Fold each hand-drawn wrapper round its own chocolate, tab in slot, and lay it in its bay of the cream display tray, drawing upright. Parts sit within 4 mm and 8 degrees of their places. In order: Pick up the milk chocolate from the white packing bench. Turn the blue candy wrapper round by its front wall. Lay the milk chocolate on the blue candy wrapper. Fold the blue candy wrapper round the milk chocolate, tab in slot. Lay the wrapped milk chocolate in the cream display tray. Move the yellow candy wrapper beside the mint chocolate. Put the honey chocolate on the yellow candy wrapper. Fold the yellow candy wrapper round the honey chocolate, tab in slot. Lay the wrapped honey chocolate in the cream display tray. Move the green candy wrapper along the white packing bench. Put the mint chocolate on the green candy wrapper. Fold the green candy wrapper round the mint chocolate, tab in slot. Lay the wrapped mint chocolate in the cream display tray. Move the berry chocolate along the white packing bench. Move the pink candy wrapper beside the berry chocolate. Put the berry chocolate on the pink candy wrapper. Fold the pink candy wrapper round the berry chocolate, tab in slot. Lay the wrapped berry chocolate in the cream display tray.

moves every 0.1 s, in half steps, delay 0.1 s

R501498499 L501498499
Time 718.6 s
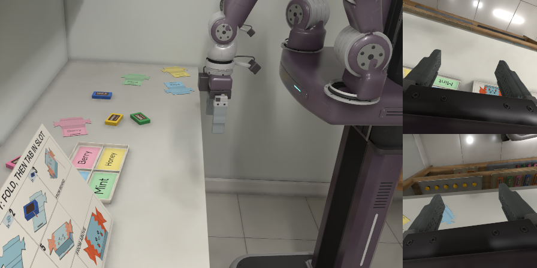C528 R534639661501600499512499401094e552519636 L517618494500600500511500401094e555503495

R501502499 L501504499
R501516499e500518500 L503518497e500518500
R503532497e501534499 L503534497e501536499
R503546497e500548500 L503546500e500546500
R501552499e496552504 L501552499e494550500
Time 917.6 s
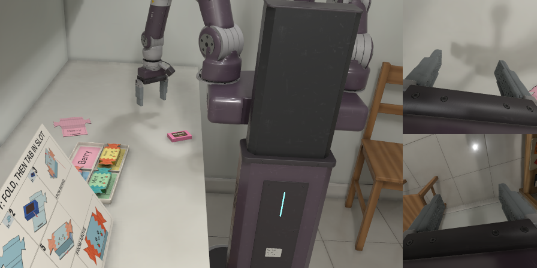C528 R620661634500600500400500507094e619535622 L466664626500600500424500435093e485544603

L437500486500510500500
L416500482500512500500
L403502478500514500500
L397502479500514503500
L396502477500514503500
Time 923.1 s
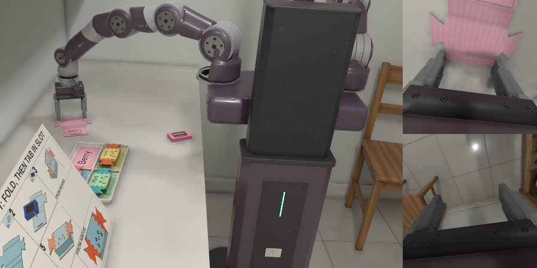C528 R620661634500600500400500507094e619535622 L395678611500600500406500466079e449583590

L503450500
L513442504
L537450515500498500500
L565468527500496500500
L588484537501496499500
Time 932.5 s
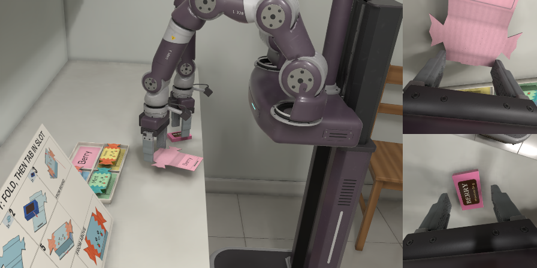C528 R495673586500600500544500410070e503546587 L477667536500600500466500406079e511550524

hold
R501504501
R501512501
R501520501
R500524500
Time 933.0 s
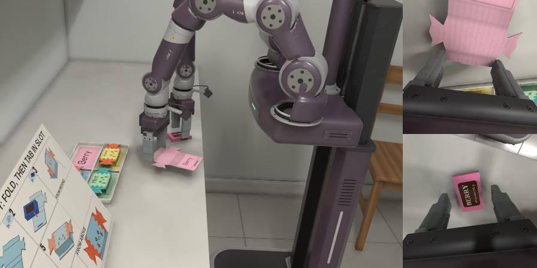C528 R495674586500600500545500410070e502547587 L477667536500600500466500406079e511550524

R500520500
R500512500
hold
R503500500
R503500500500500500497
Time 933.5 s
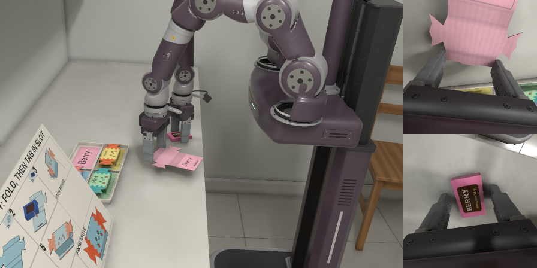C528 R495678586500600500544500410070e500551587 L477667536500600500466500406079e511550524

hold
R500498500500500500497
hold
R503498500500500500497
R503498500
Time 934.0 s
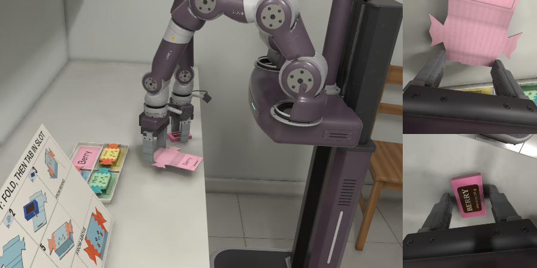C528 R495678587500600500544500410061e500551587 L477667536500600500466500406079e511550524

R503498500500500500497
hold
R501498499500500500497
hold
R501498499500500500497
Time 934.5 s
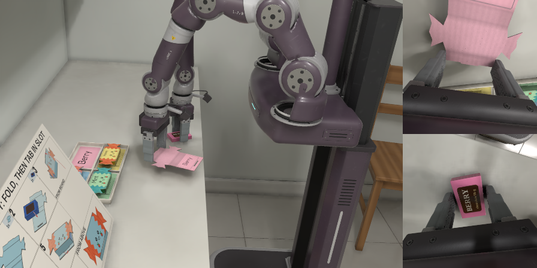C528 R495678586500600500545500410055e500551587 L477667536500600500466500406079e511550524

hold
R501500501500500500497e493500499 Le501502499
Re492502500 Le503502497
R503498500500500500497
R501498499
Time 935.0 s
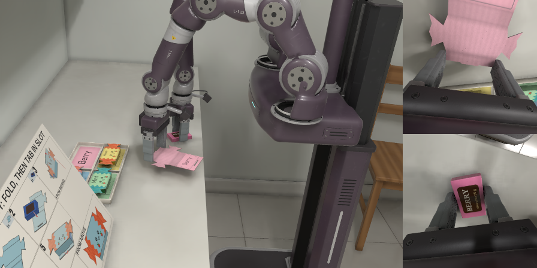C528 R495678587500600500544500410049e499551587 L477667536500600500466500406079e511550524

R501498499501500501497
hold
R503498500500500500497
hold
R500498500500500500497
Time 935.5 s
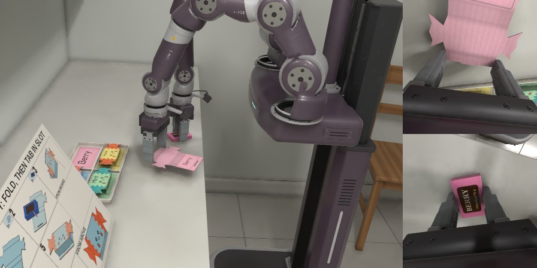C528 R495678586500600500544500410044e499551586 L477667536500600500466500406079e511550524

hold
R501498499500500500497
hold
hold
hold
R501486501 L504496517500504500500
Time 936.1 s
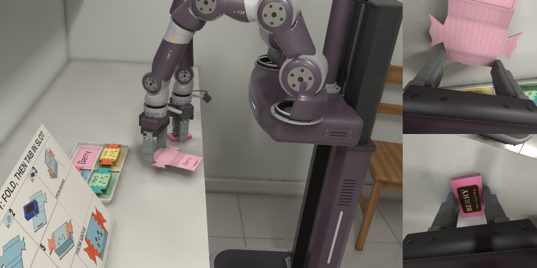C528 R495678586500600500545500410043e499551586 L477667536500600500466500406079e511550524

R501472501 L506494538500510500500
R502454504499498501500 L508490568499518501500
R500442511500496500500 L511488592500524500500
R494448538500488500500 L511486606500526500500
R489464568500480500500 L511486609501526499500
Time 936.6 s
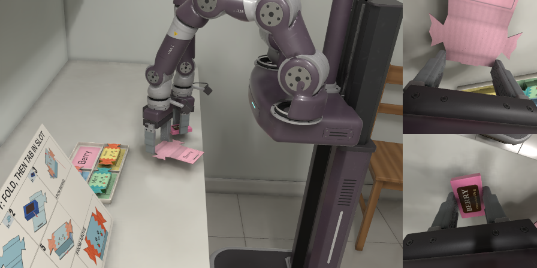C528 R495670587500600500546500411043e503543588 L478665549500600499456499410079e514551531

R487480594500472500500 L509488606504526501500
R483488610500466500500e508494592 L505492600506526505500
R482490617501464499500e512500593 L495502582513518515500
R485490611501466499500e515502584 L483510563522510526500
R489490588503472500500e511502565 L469518545530506536500
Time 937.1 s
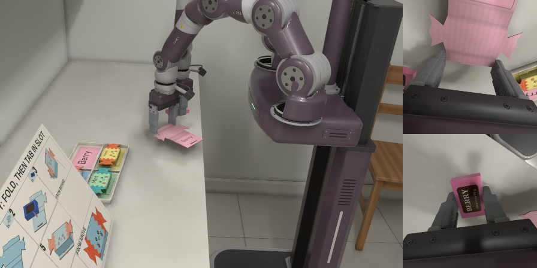C528 R492665611500600499566499425043e506539608 L480664575496600503438500422079e518554544

R493494561501480501500e507504542 L465524533533502541500
R496496531e502504521 L466524525534500542500
Re499504507 L473522521534500540500
R501498501 L479520516533500538500
R503498500503500500500 L485518511530500536500
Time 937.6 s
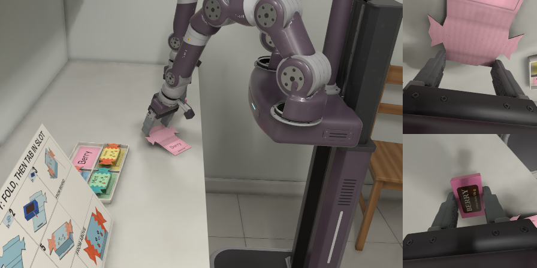C528 R490664624500600499577499436043e508539618 L472670584465589529436500423079e520560544

L489518506528500534500
R501498499 L490518505527500533500
L493514502521500527500
L497508500513500518513
L499504499507498510500
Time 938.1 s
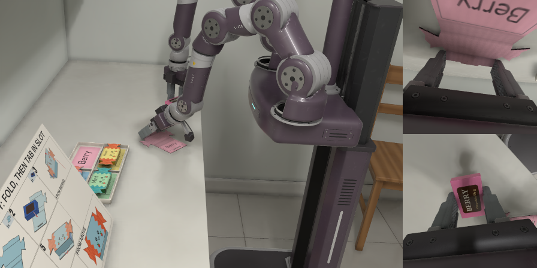C528 R490664625500600500577500436043e508539618 L468675587443567548436500423079e520571544

hold
hold
hold
hold
R501498496 L503496497
R501498482 L505488494
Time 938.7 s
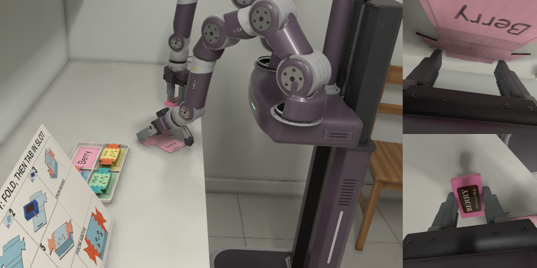C528 R490664625500600500577500436043e508539618 L468675587440563549436500423092e520574544

R501498463 L512478490499500499493
R499496434 L523466481498500496500
R499496409499500501500 L538462467497500494473
R499498395 L556468448494500492500
R500498391 L569480433493500490460
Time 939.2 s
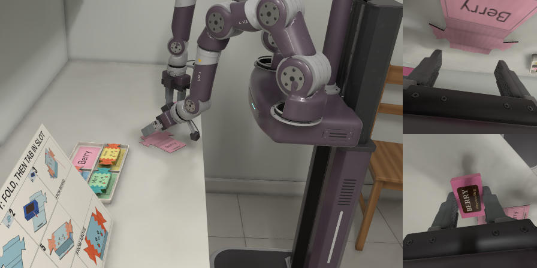C528 R489664610500600500577500436043e506539608 L474669582442566548436500423091e522566542

R498498390 L565490421494500492462
R498498390 L554498411496500496460
R498498390 L541502405497500497500
R500500394 L530504405499500499489
R499508412 L521504424
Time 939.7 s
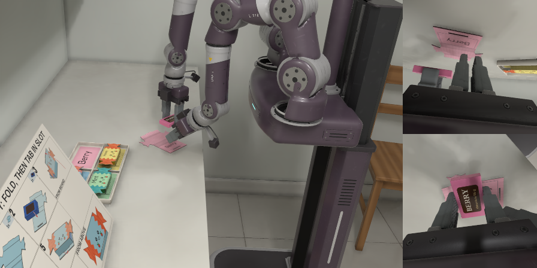C528 R488664583500600501577501436043e506539587 L488667560446571545436500423000e525558533

R502518433 L516504447
R501532463 L509502476
R502542486 L504500493
R501536499497500500500
R500522500
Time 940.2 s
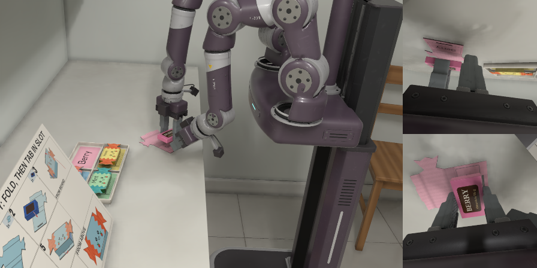C528 R488671571500600501577500436043e504545576 L490668551446571545436500423000e522559525

R503510500
hold
hold
hold
R506504503
R510512504
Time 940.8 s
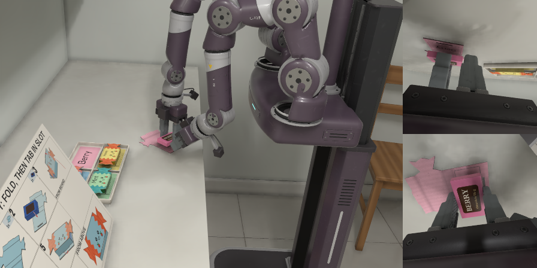C528 R488673571500600500577500436043e503548575 L490668551446571545436500423000e522558525

R512516505
R507516504
R504512501
R503508500500500500516
hold
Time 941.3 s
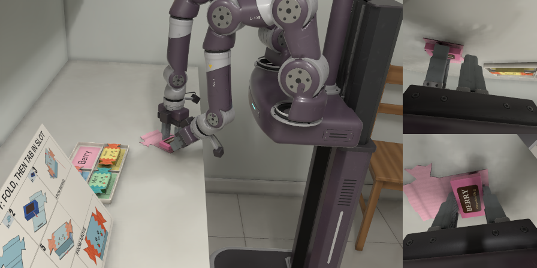C528 R489677572500600500577500436043e501551575 L490668551446571545436500423000e522558525

hold
hold
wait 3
R501486501
R500472503 L501498501
R486464512 L500498508
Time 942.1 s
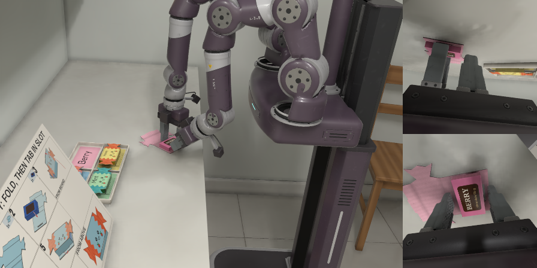C528 R489676572500600500577500436059e502551575 L490668551446571545436500423000e522558525

R467466527 L501498520
R442476548 L499500537
R428490564 L496500551
R419498570 L497502560
R418500571 L500502559500502500500
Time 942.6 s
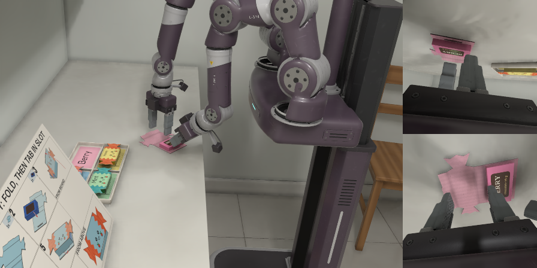C528 R477671582500600499577499436059e501547585 L489668559445571545436500423000e524559530

R422500567 L499502554
R432506557 L502504542
R453518539 L501508525
R475528521 L500512508
R490526507 L501514499
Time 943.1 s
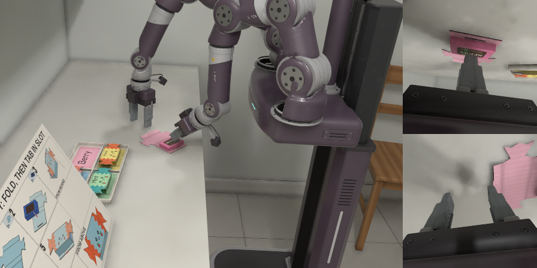C528 R460673596501600499577499436059e495555596 L489670571446571545436500423000e527561539

R497518500 L503514497
R501508499501500501500 L503512497
L503508497
hold
R500500500
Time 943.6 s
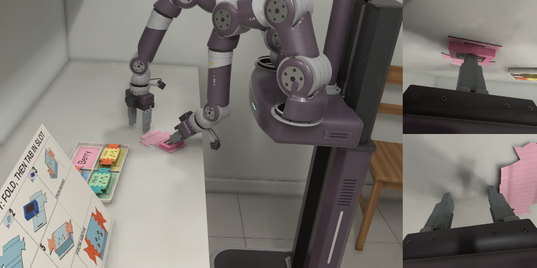C528 R459677597500600500577500436059e494559597 L489672571445570546436500423000e526563539

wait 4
R501498499
hold
R500498497
hold
R501498499
hold
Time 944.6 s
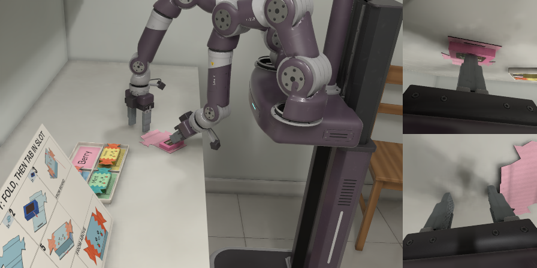C528 R459677597500600500577500436059e493559597 L489672571445570546436500423000e526564539

R504502498 L503510497
R506508497 L503514497
R508510494 L503516497
R509506490
R511498491
R508490494
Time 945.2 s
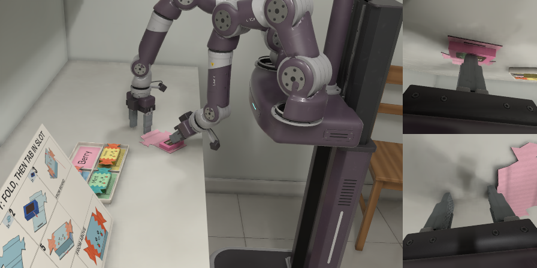C528 R461679596500600500577500436059e493560596 L489672571445569546436500423000e526564539

R507486495
R507484495
R510484493
R511486491
R512488490
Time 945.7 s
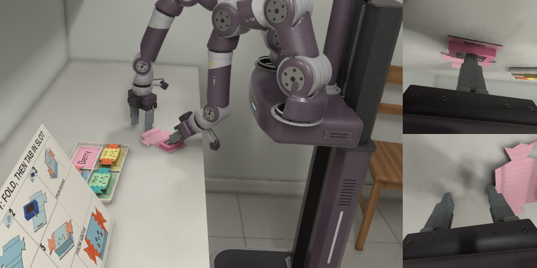C528 R462676595500600500577500436059e495557595 L488672571445569546436500423000e526564539

R515490487
R516484488
R514474488
R518470487
R523470481
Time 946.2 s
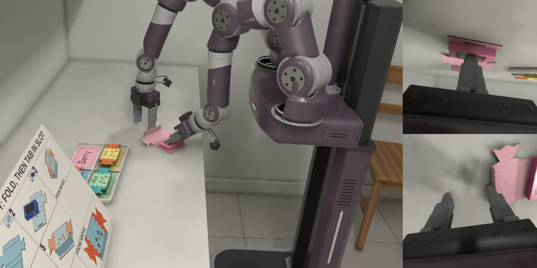C528 R465671592500600500577500436059e497552593 L488672571445569546436500423000e526564539

R529476475
R532484475
R532494475
R529500475
R529504475
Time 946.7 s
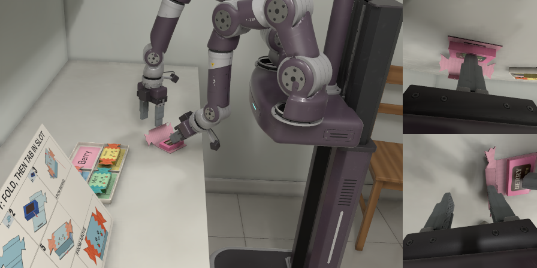C528 R471666587500600500577500436059e501546589 L489672571445569546436500423000e526564539

R527508476
R522508482
hold
R497500503
R486490512
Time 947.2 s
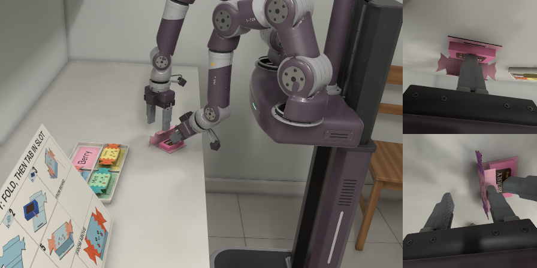C528 R477667582500600500577500436059e502545586 L489672571445569546436500423000e526564539

R482488513
R486492509
R492502506
R490510507
R488516510
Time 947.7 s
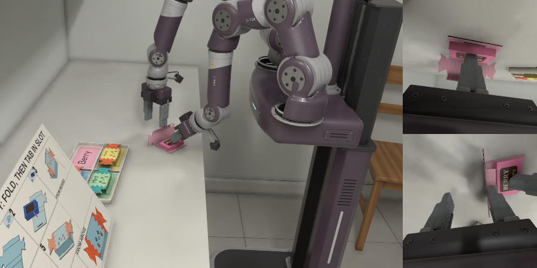C528 R474665584500600500577500436059e502544588 L489672571445569546436500423000e526564539

R484518512
R488514510
R493508505
R489498509
R475488521
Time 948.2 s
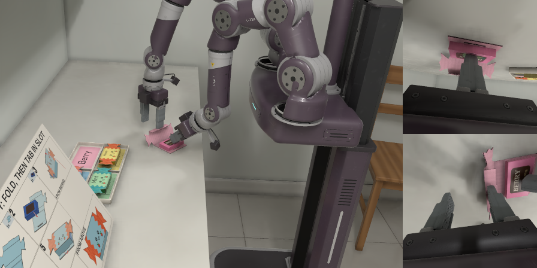C528 R471668587500600500577499436059e500548589 L489672571445569546436500423000e526564539

R463494531
R460516531
R470544524
R489562509
R508556494
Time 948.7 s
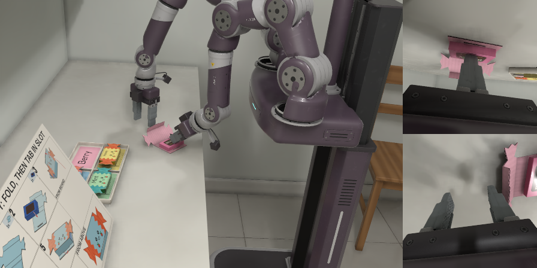C528 R464671593501600499577499436059e496553594 L489672571445569546436500423000e526564539

R523532481
R533510470
R542500463
R544500464
R534500472
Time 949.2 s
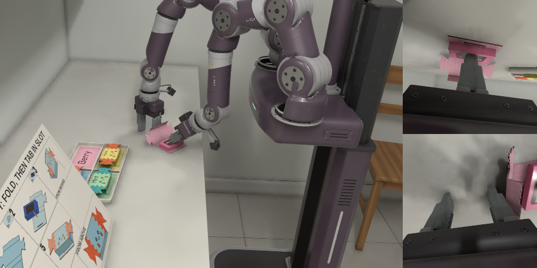C528 R470679588500600500577500436059e495557590 L489672571445569546436500423000e526564539

R522498482
R511492491
R508490494
R510488493
R512490492
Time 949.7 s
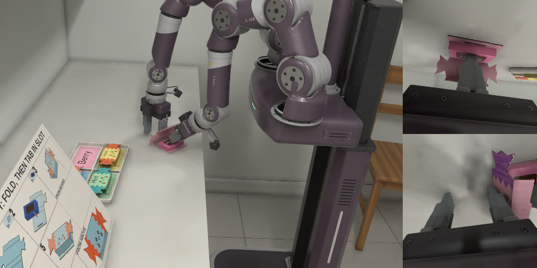C528 R474678584499600500577501436058e497554587 L488672571445569546436500423000e526564539

R514492491
R516496488
R518500487
R516502488
hold
